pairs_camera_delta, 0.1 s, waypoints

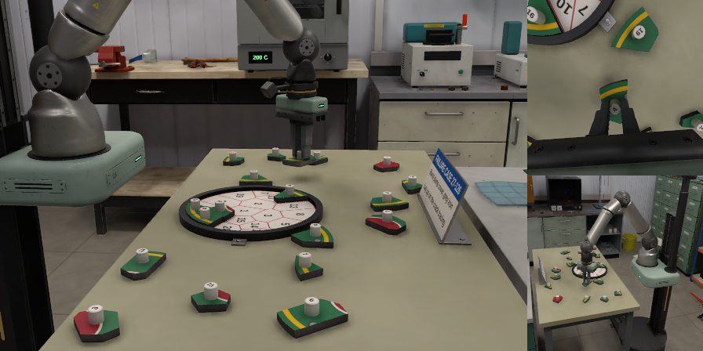R 82 -51 1221, 2 96 28, -67 -19 71, 16. Base. Camera 354, -2 -96 -28

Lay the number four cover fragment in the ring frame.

position x=-29 y=-13 z=-35 rotation rx=+0.2 ry=+12.4 rz=+3.5 grip=-16 | base forward=+0 left=+0 turn_left=+0.0
